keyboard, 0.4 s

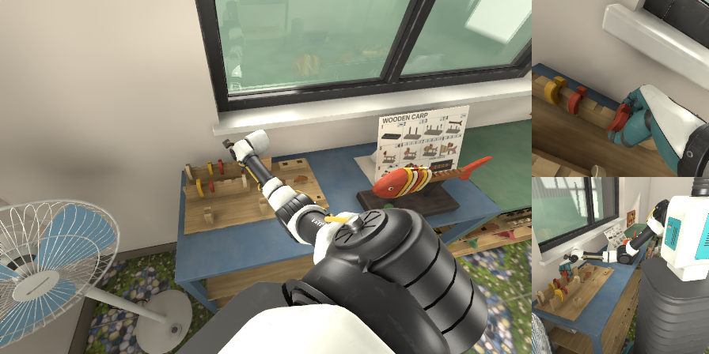R -107 653 648, -22 97 -5, -21 0 98, 29, tips 15 15 125, 15 74 125, 6 44 67, -10 41 59, -22 41 54. Base. Head -43 49. Camera 740, 0 76 65, 100 0 0

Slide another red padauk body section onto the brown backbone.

> d2 r46 s6 i4 j1 x15 middle 0 0 -2 ring 0 0 -1 little 0 0 -1
